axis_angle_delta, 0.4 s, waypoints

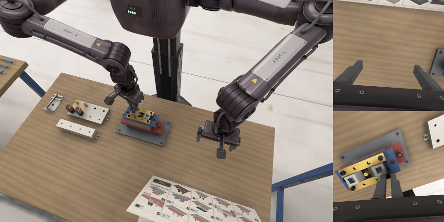R 353 -1 150, 0 -1 -100, -29 -96 1, 9. L 424 361 172, 0 0 -100, 1 -100 0, 110. Base. Camera 709 287 857, -46 -18 -87, -31 95 -3

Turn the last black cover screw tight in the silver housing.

right position: -0.1 0.0 0.0; rotation: -0.03 0.05 1.00 1.6; gripper: 2.3
left position: -0.1 0.0 0.0
base: 0.0 0.0 0.0
